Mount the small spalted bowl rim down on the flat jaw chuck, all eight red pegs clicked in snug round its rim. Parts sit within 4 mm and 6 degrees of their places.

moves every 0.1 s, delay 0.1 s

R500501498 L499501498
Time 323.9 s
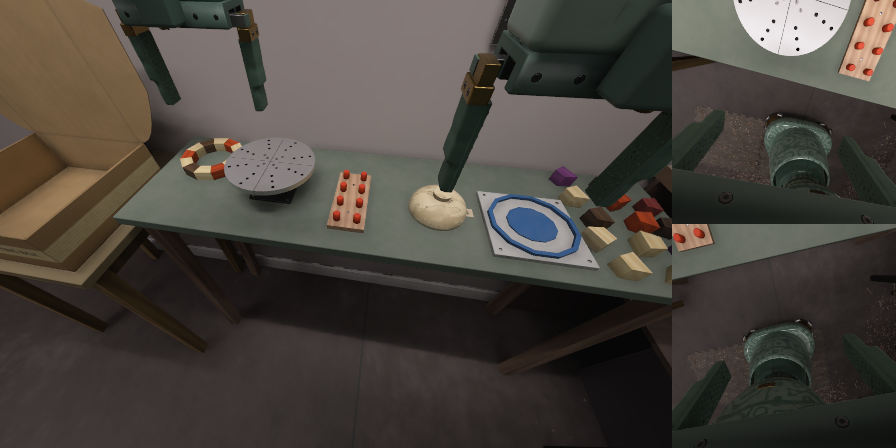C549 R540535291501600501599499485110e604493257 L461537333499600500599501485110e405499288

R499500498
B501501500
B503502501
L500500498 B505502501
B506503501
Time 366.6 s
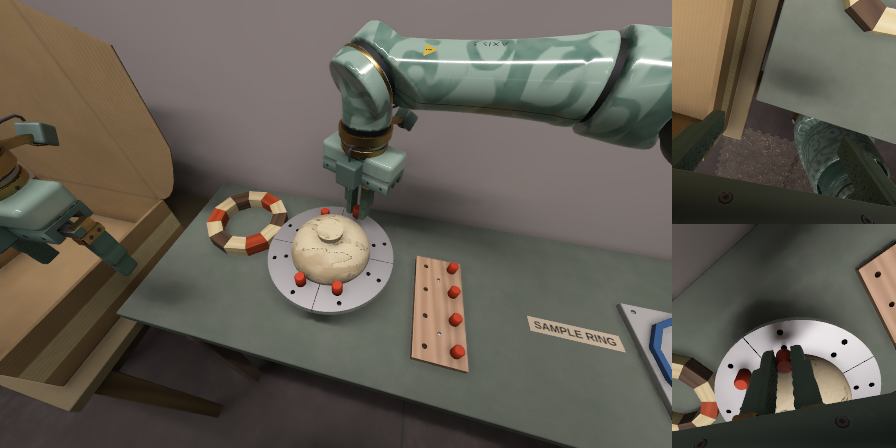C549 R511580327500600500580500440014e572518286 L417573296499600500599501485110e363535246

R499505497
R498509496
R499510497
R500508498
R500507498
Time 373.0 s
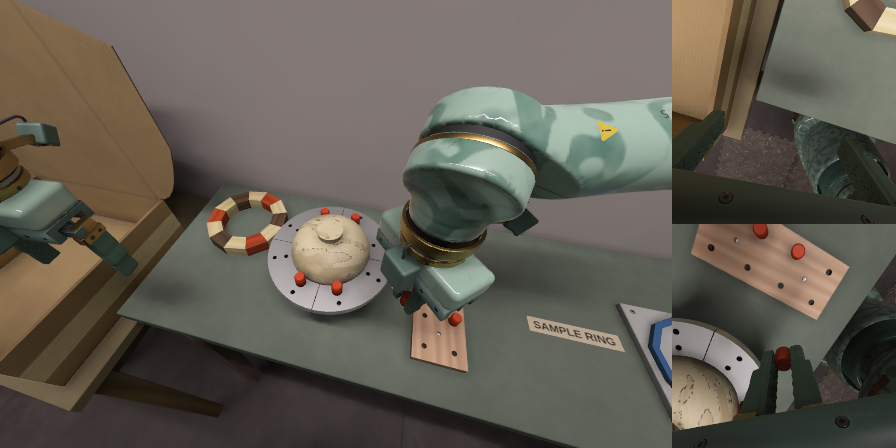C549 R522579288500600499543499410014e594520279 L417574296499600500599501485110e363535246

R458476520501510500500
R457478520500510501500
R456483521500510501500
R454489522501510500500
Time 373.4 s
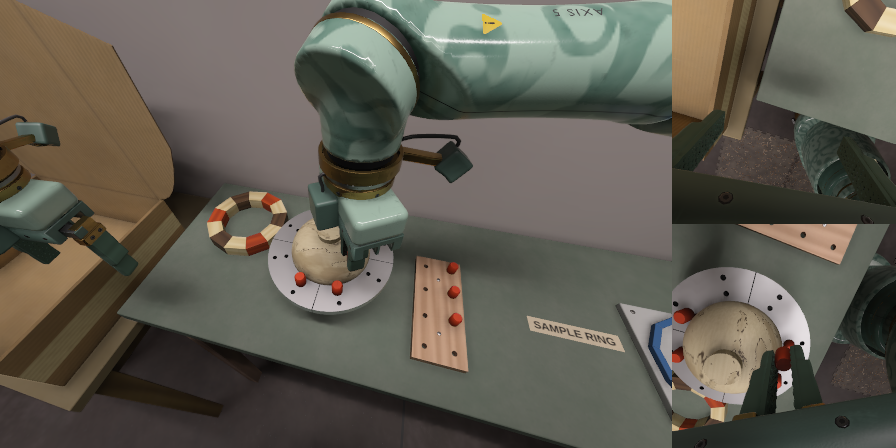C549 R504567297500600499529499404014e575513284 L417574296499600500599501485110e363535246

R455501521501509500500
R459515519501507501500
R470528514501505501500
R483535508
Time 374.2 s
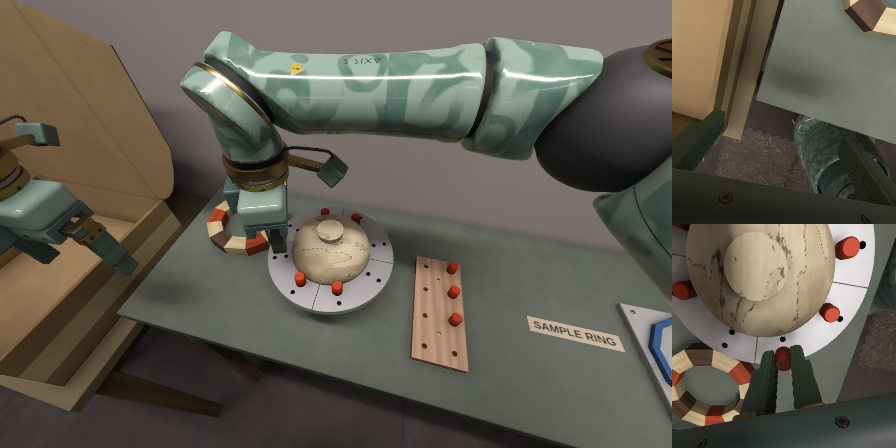C549 R480579309500600500514500401014e549520287 L417574296499600500599501485110e363535246

hold
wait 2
R501504499
R502508499
R502510498
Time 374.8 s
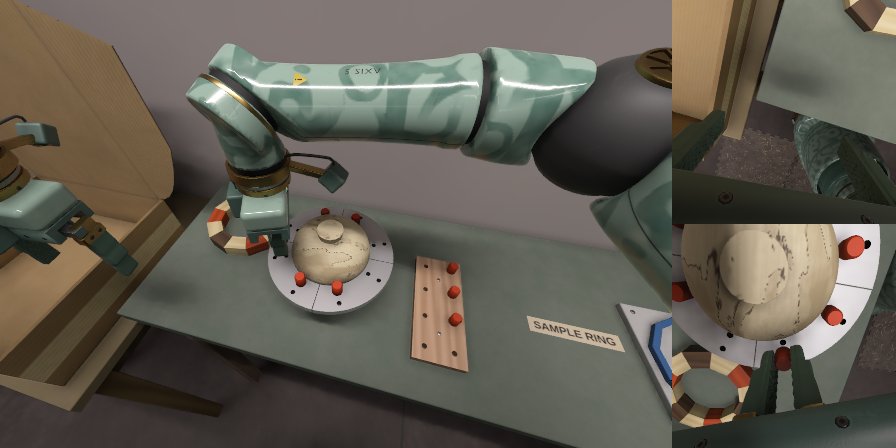C549 R480581309500600500514500401014e550521287 L417574296499600500599501485110e363535246

R501509498
R500508498
R500507498
R500508498
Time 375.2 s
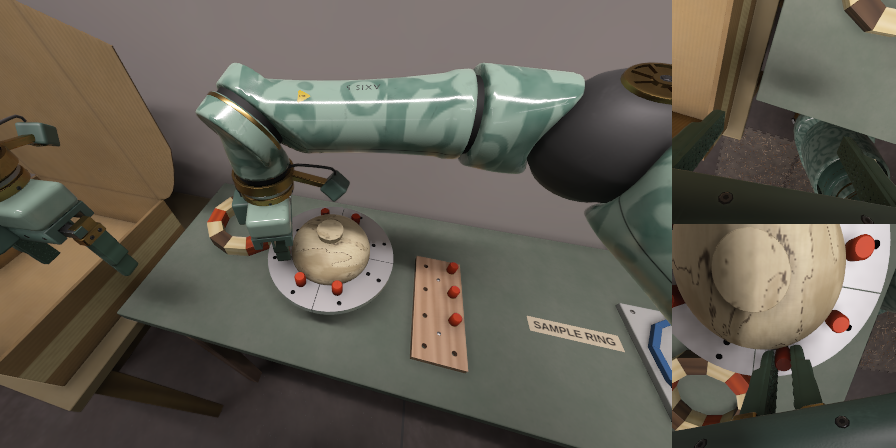C549 R480584309500600500514500401014e550523287 L417574296499600500599501485110e363535246

R500510498e497516503
hold
R500508498
hold
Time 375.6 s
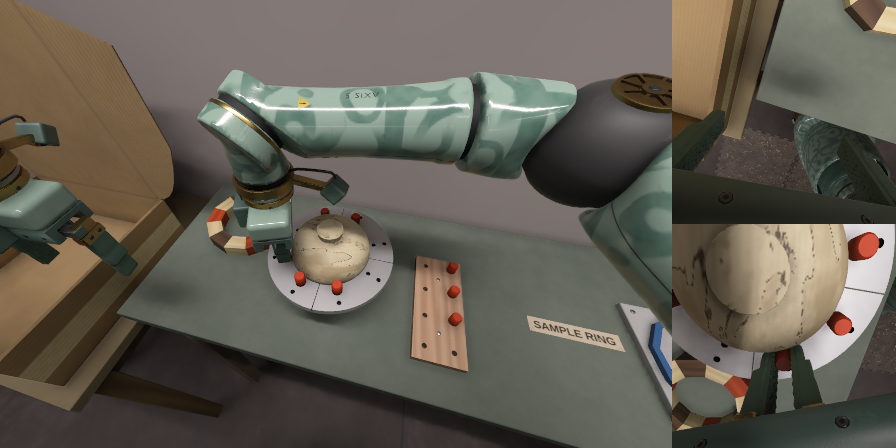C549 R480585309500600500514500401014e550525288 L417573296499600500599501485110e363535246

hold
R500504498
R500502498500500500522
R500501498
hold
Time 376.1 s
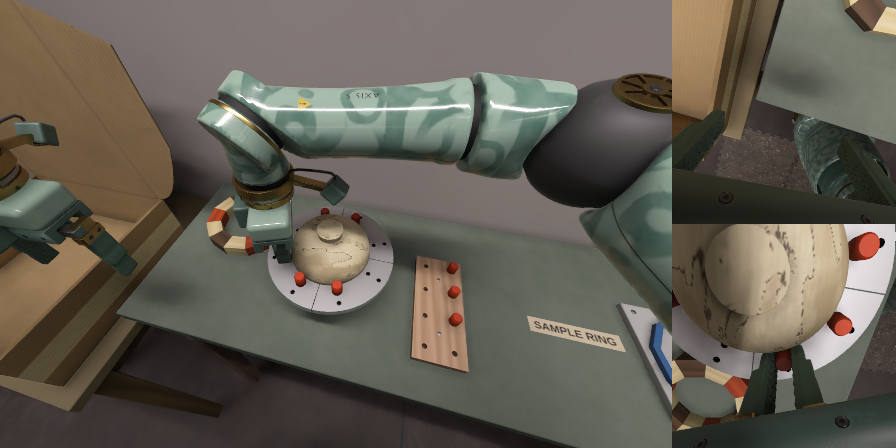C549 R480585309500600500514500401029e550525288 L417573296499600500599501485110e363535246

hold
R500499499
R500492499
R502482498
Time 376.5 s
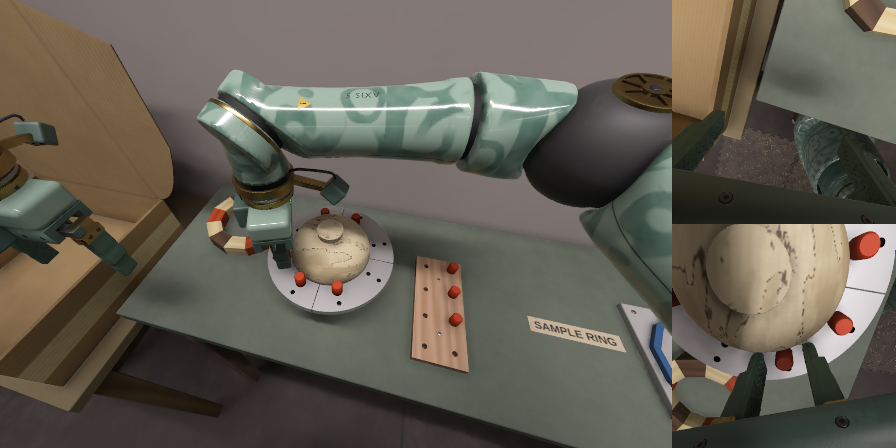C549 R480584309500600500514500401036e550525287 L417573296499600500599501485110e363535246

R508470495
R516464493
R528469490
R539479487
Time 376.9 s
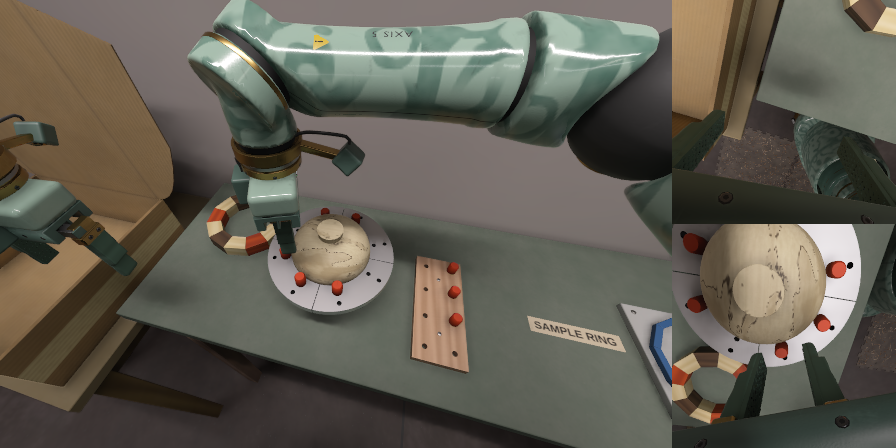C549 R485571308500600500514500401036e554517286 L417573296499600500599501485110e363535246

R546491484
R548501483499499499500
R548509483499498499500
R547513483500498499500
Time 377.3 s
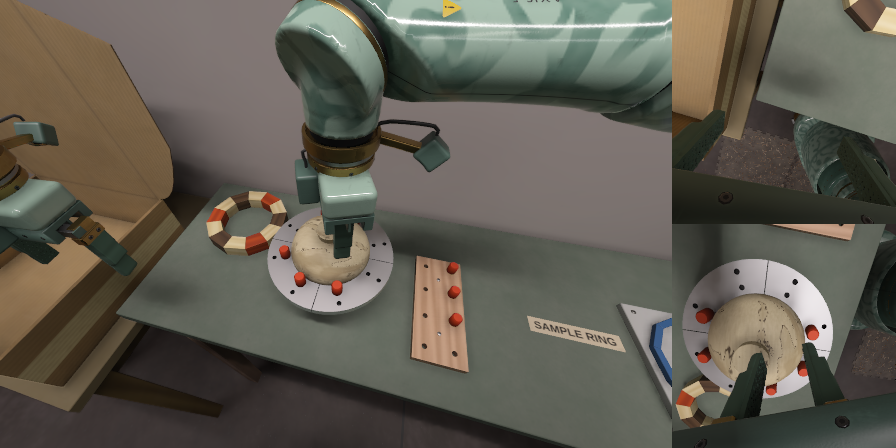C549 R505568302500600500515500401036e573513284 L417573296499600500599501485110e363535246

R547517483500498500500
R544520484499498500500e542521488
R543524485499498499500
R543527484499498499500
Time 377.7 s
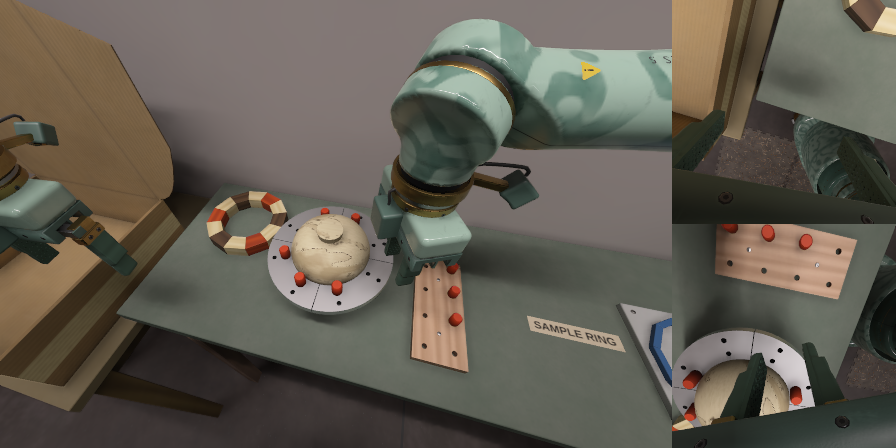C549 R525575296499600500518501402036e593518279 L417573296499600500599501485110e363536246

R541528485500498499500
R538530486500498499500
R532529488499498500500
R526527490
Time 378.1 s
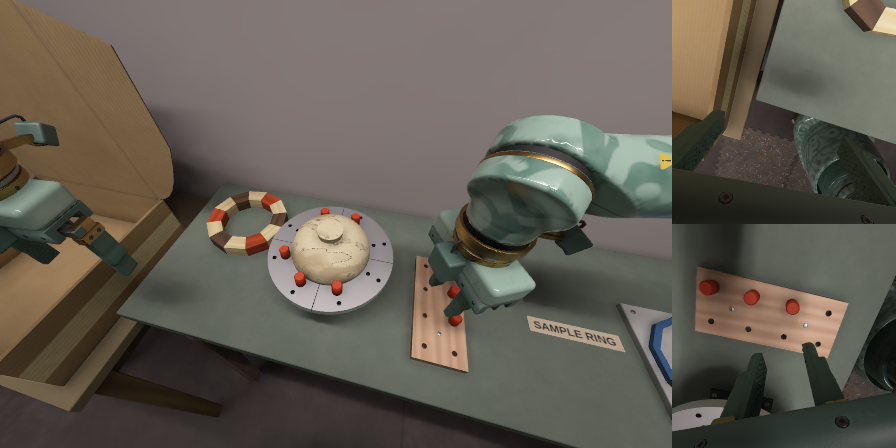C549 R542588290500600500521500402036e610525269 L417573296499600500599501485110e363535246

R517521492500499499500
R510515494
R505508497
hold
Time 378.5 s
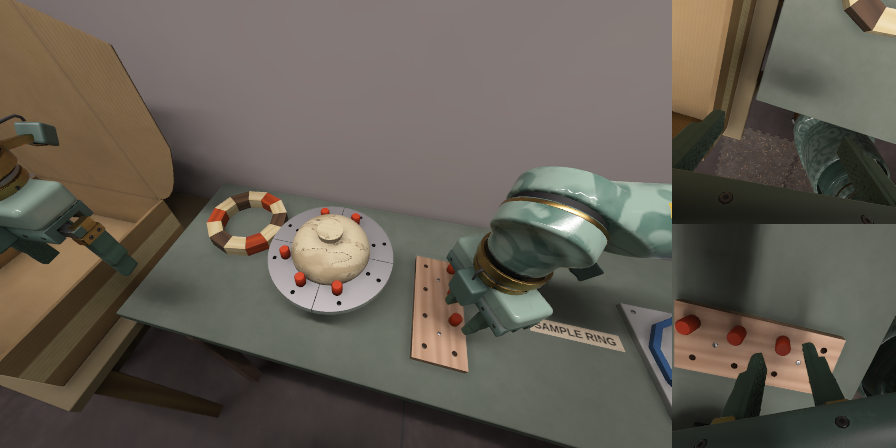C549 R549596288500600500523500403036e617530263 L417573296499600500599501485110e363535246

hold
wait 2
R499501498
R499503499
R499508499
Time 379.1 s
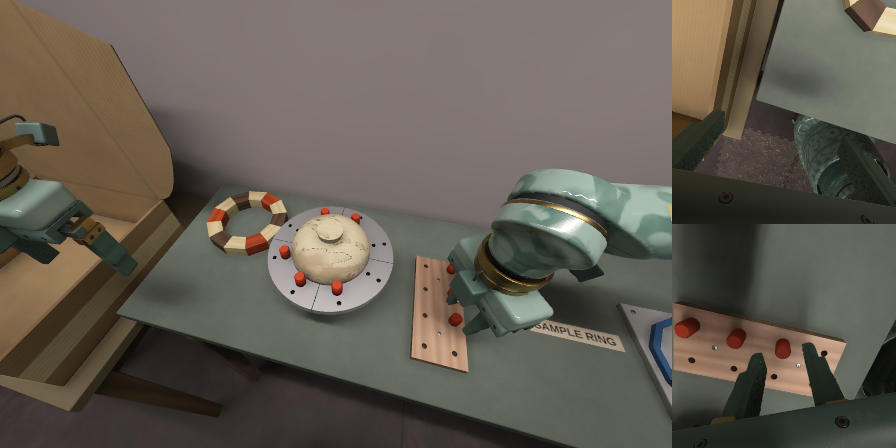C549 R549596288500600500523500403036e617530263 L417573296499600500599501485110e363535246

R500512499
R500514499
R499511499
R499507499
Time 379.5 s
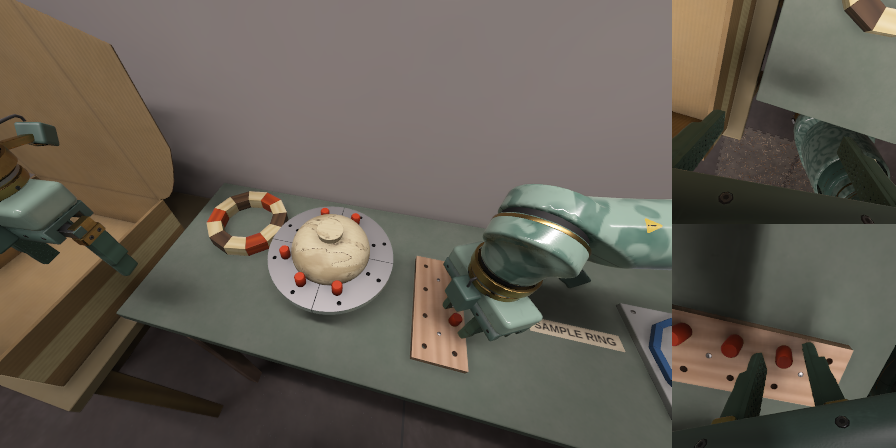C549 R549601288500600500523499403036e617533263 L417573296499600500599501485110e363535246

hold
R500501498
R500501498500500501464
hold
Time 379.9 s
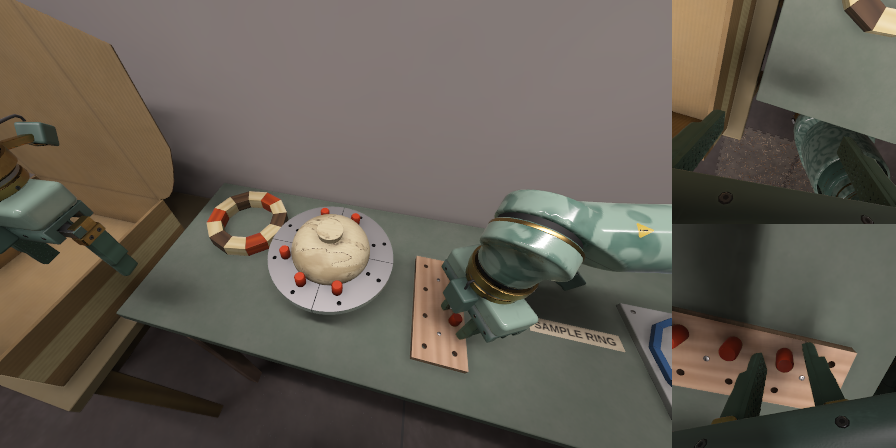C549 R549602288500600500523500403031e617534264 L417573296499600500599501485110e363535246

hold
hold
R499499498
R499491499
R497480501
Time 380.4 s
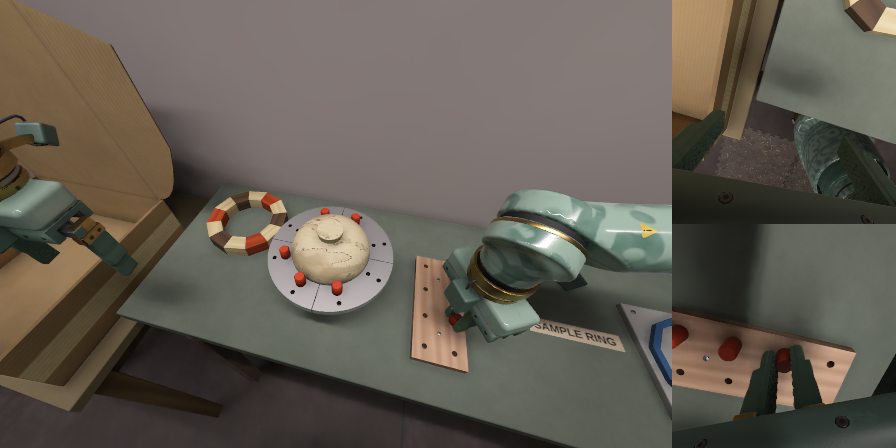C549 R549602288500600500523500403014e617534263 L417573296499600500599501485110e363535246

R489470508
R479464516500501500500
R471466522500503500500
R466471526500504500500
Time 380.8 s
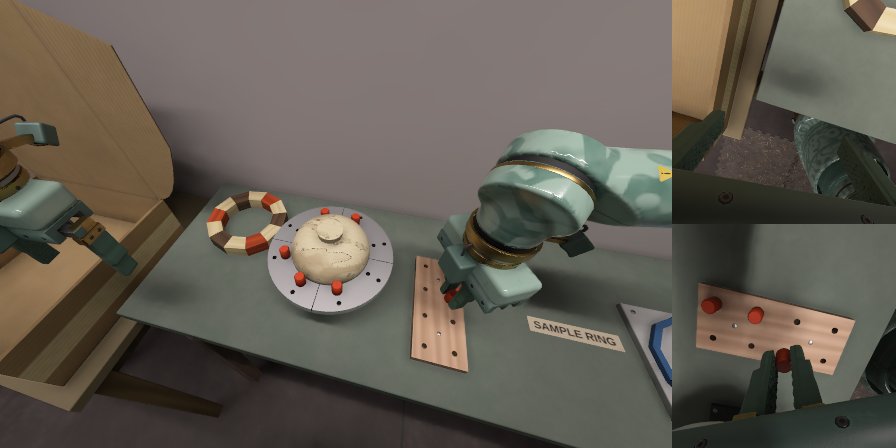C549 R543588294500600500521500402014e613527267 L417573296499600500599501485110e363535246

R462476529500503500500
R461482530501503500500
R463490529501503500500
R468498525501503500500
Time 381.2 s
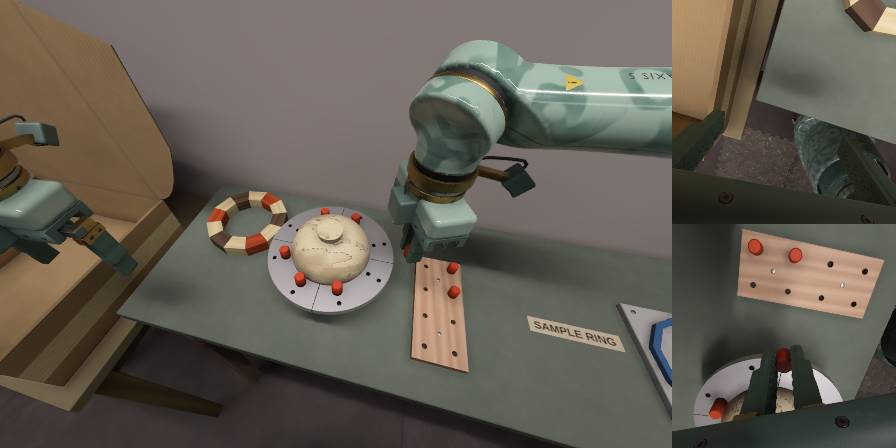C549 R527578307500600500516499401014e597520277 L417573296499600500599501485110e363535246

R477504518
R485507511
R493506504
R498503500500500501500
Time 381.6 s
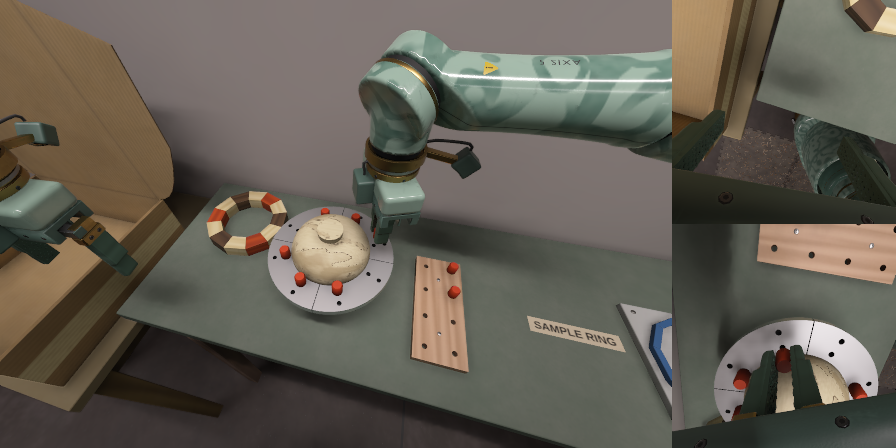C549 R518579314501600500514500401014e585520283 L417573296499600500599501485110e363535246

hold
hold
R499506498
R499510498
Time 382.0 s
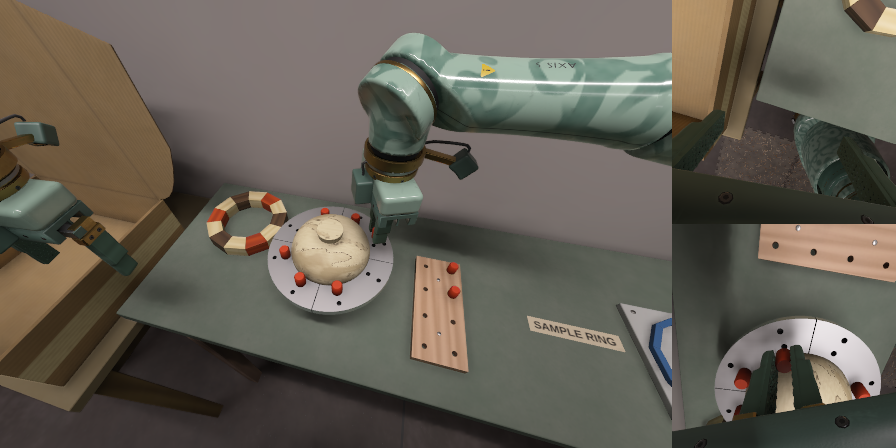C549 R518580315500600500514500401014e585521283 L417573296499600500599501485110e363535246

R499510498
R500509498
R500508498
R500508498
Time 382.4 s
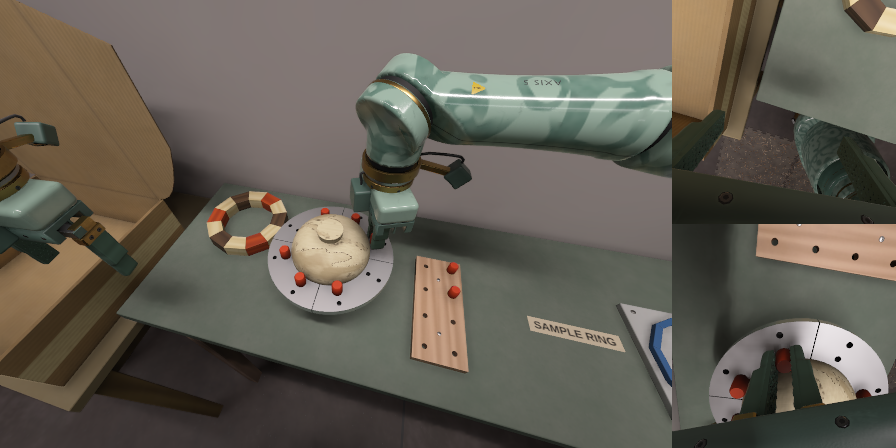C549 R518584315500600500514500401014e585523284 L417573296499600500599501485110e363535246

R500509498
R500510498
R500509498
hold
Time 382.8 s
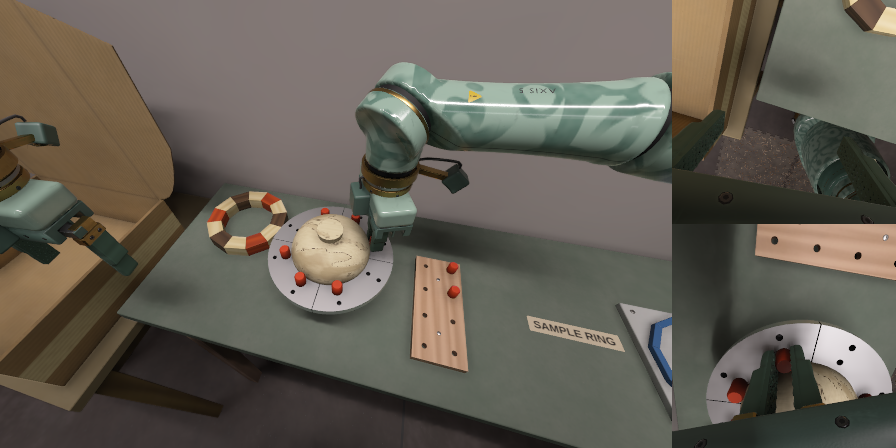C549 R518585315500600500514500401014e585524284 L417573296499600500599501485110e363536246

hold
R500505498
R500503498500500500522
R500502498
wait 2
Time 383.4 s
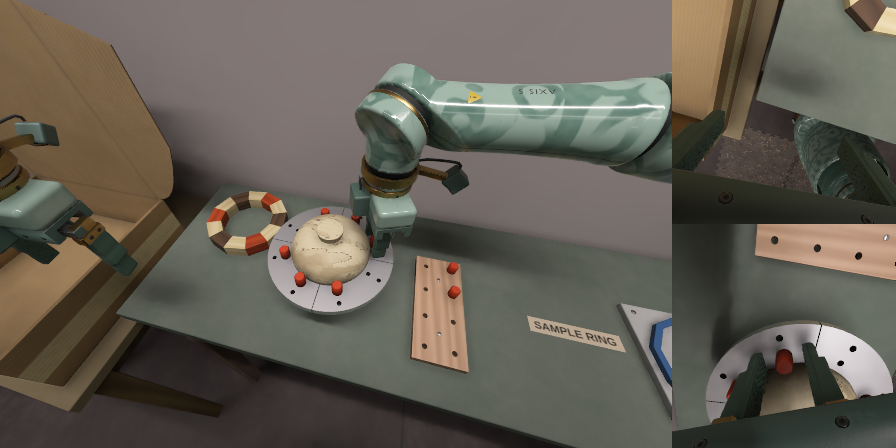C549 R518585314500600500514500401036e585524284 L417573296499600500599501485110e363535246

R500500498
R500497499
R501493498
R503489497
R507489495
